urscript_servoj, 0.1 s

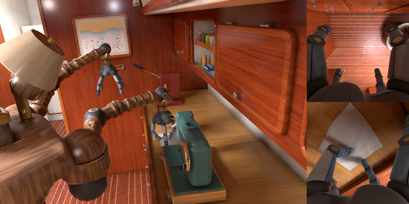R joints -55 94 87 74 87 93 27, 776 5 901, 0 0 -100, -68 73 0, 40, tips 0 -30 179, 146 0 158, 0 29 179, -143 0 160. L joints 48 111 -81 59 104 -108 104, 780 468 1148, 0 0 -100, 0 -100 0, 195, tips 0 110 179, 110 0 179, 0 -110 179, -110 0 179. Torso joints 152. Camera -249 -853 1618, 70 63 -34, 65 -76 -8
servoj([-0.9614, 1.6367, 1.5271, 1.2999, 1.5219, 1.6298, 0.4769]) # right
rq_move(203) # right
set_thumb([0.000, -0.030, 0.179]) # right
set_index([0.146, 0.000, 0.158]) # right
set_middle([0.000, 0.029, 0.179]) # right
set_ring([-0.143, 0.000, 0.160]) # right
servoj([0.8425, 1.9413, -1.4150, 1.0258, 1.8189, -1.8854, 1.8234]) # left
rq_move(0) # left
set_thumb([0.000, 0.110, 0.179]) # left
set_index([0.110, 0.000, 0.179]) # left
set_middle([0.000, -0.110, 0.179]) # left
set_ring([-0.110, 0.000, 0.179]) # left
set_torso([0.152])

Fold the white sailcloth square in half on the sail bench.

servoj([-0.9612, 1.6358, 1.5280, 1.2997, 1.5223, 1.6293, 0.4769]) # right
rq_move(210) # right
set_thumb([0.000, -0.025, 0.179]) # right
set_middle([0.000, 0.025, 0.179]) # right
set_ring([-0.145, 0.000, 0.158]) # right
servoj([0.8420, 1.9413, -1.4153, 1.0249, 1.8187, -1.8856, 1.8230]) # left
